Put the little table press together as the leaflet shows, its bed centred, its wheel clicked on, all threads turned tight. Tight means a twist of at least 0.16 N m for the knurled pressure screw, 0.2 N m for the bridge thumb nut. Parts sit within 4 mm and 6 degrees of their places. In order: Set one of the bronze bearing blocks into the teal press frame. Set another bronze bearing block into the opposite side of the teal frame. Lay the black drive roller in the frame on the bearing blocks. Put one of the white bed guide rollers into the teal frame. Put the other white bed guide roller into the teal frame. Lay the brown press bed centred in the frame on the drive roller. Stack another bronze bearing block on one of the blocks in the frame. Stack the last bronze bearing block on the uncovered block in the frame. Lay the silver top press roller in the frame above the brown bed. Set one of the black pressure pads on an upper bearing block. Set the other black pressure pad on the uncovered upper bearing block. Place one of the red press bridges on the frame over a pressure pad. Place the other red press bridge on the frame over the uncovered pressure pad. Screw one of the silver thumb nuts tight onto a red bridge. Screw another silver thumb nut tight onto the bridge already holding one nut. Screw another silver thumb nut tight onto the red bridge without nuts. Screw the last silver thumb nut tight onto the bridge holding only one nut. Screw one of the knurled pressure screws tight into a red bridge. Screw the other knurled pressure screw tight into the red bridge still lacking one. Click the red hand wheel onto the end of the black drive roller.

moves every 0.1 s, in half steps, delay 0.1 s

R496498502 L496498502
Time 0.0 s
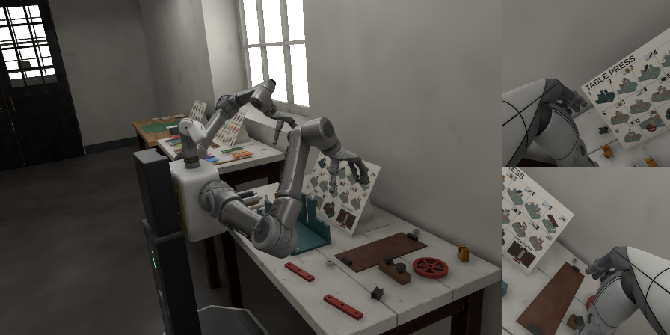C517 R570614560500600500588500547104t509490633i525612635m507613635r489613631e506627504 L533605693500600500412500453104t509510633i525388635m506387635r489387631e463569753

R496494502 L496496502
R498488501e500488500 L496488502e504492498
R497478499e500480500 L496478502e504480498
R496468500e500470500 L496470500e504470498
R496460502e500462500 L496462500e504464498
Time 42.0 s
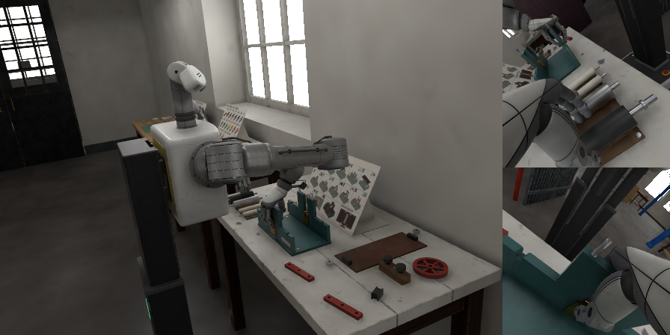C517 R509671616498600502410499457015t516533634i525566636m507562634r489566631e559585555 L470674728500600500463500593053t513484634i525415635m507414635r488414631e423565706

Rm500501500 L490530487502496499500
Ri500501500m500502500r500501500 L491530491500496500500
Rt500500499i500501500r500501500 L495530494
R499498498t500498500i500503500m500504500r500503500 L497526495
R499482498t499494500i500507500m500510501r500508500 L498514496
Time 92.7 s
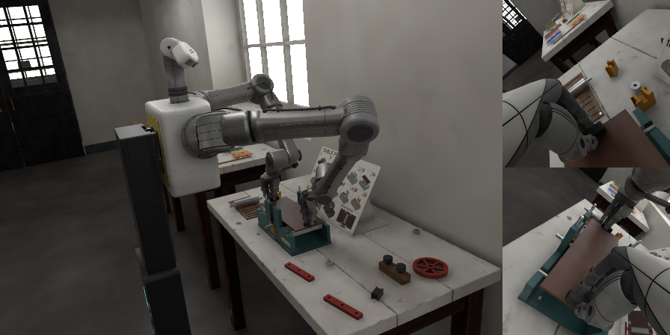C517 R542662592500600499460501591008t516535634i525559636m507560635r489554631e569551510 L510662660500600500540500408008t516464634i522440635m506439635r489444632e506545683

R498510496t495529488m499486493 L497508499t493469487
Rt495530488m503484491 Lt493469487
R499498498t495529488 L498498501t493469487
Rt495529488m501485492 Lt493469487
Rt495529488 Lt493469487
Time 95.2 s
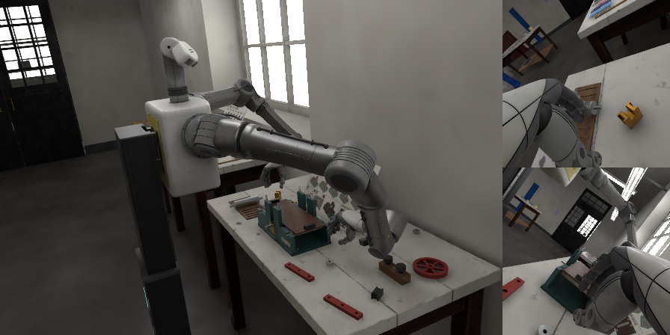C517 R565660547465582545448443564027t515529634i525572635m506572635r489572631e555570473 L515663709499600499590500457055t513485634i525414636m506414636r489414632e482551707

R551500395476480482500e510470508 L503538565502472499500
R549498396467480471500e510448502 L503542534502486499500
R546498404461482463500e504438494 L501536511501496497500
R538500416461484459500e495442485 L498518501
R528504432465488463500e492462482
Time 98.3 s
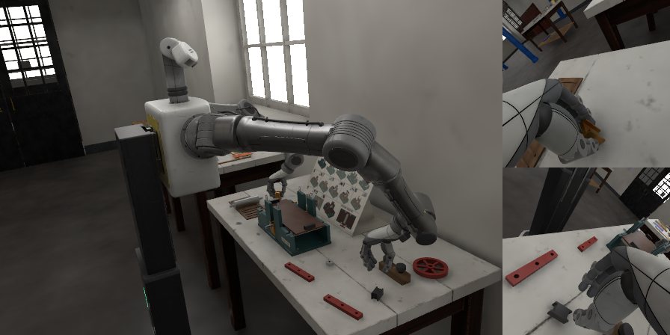C517 R583664512500600500423500563027t515529634i525572635m506572635r489572631e554553468 L518683721500600500595500470017t516467634i525434635m507434635r489434632e484571703

Lt503472490m499509497
Lt503472490r500504498
Lt503472490
Lt503472489
L496496500t503472489r500503499
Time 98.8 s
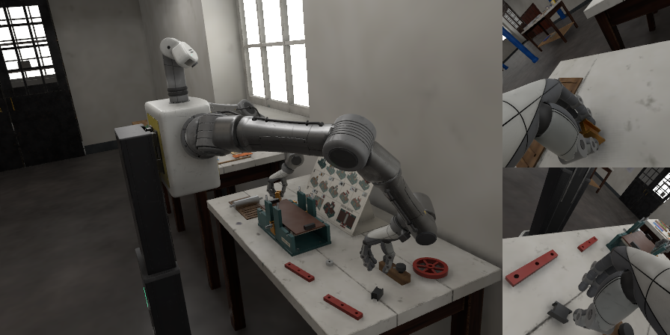C517 R583664512500600500423500563027t515529634i525572635m506572635r489572631e554553468 L518683721500600500595500470016t516467634i525434635m506434635r488435631e484571703

Lt503472489
Lt503472489
Lt503472489
Lt502472489
L497486499t502472489
L497466499t502472489
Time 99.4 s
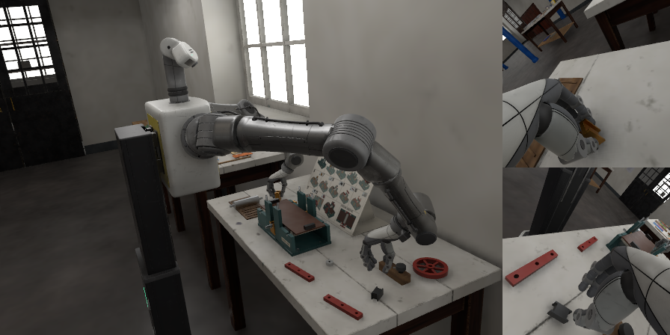C517 R583664512500600500423500563027t515529634i525572635m506572635r489572631e554553468 L517682721500600500595500470016t516467634i525434635m506434636r488434631e483570703

L499438494t502472489
L501412484500496500500t502472489
L507402464499490498500t502472489
L514408436498484496500t502472489
L522424415497480497500t502472489e515450493
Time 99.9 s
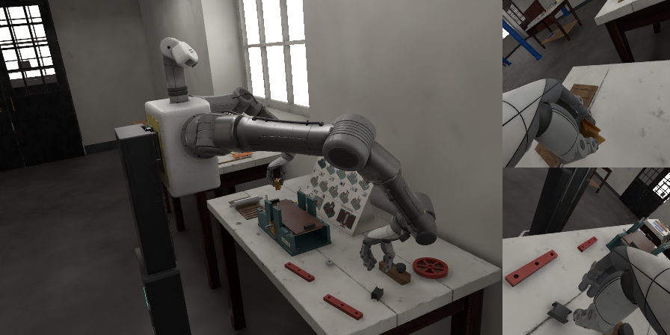C517 R583664512500600500423500563027t515529634i525572635m506572635r489572631e554553468 L520661713502600501597498476016t516467634i525434635m506434636r488434631e481553707

L525438402497476497500t502472489
L526448395498474496500t502472489
L527452393498474496500t502472489
R496498502 L527454393498474496500t502472489m500509496
L525454392498474496500t502472489
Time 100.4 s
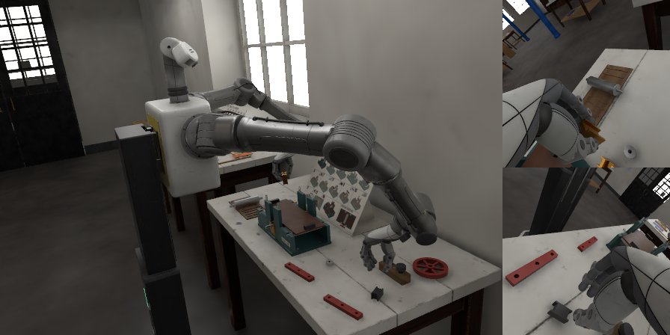C517 R583665512500600500423500563027t515529634i525572635m506572635r489572631e554553468 L527646685506600501600494499016t516467634i525434635m506434636r488434631e486545703

L526452393497474495500t502472489
L527450393497474495500t502472489e534480469
L527450393499474494500t502472489e535480466
L527452393500474496500t502472489e536484463
L526458391498474496500t502472489
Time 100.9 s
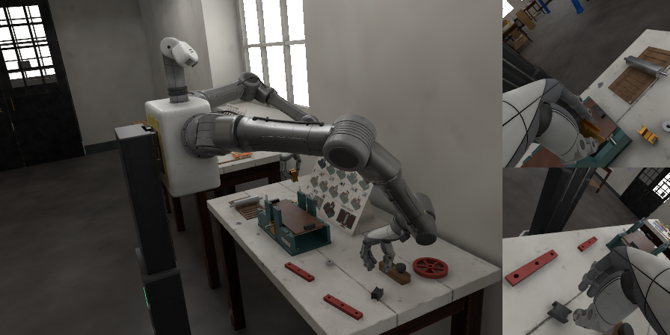C517 R583665512500600500423500563027t515529634i525572635m506572635r489572631e554553468 L535634656510599504597489523016t516467634i525434635m506434635r488434631e494539695

L526468391499474494500t502472489
L522496406499478494500t502472489
L515530433498484496500t502472489
L508550461497490499500t502472489
L501552484t502472489
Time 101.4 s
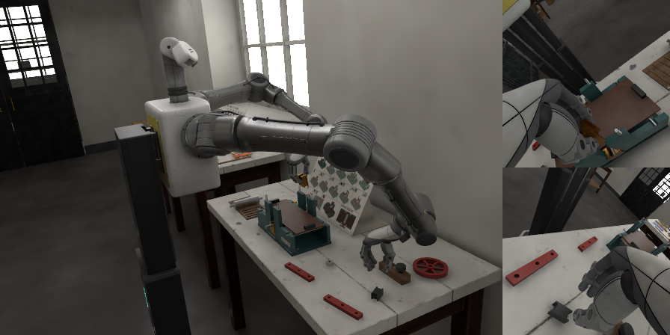C517 R583665512500600500423500563027t515529634i525572635m506572635r489572631e554553469 L541636635512599506591487539016t516467634i525434635m506434635r488434631e503543686

L498536496t501472489
Lt501472489
Lt501472489
L496496500t501472489
Lt501472489
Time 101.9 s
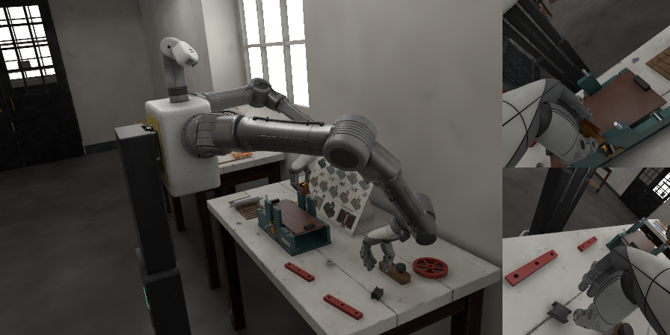C517 R583665512500600500423500563027t515529634i525572635m506572635r489572631e554553468 L541641635512599506591487540016t516467634i525434635m506434635r488434631e504547685

L499502503499502498500t501472489
L499506503497506499500t501472489
L496508502498506501500t501472489
L496506502t501472490
L498504501t501472490
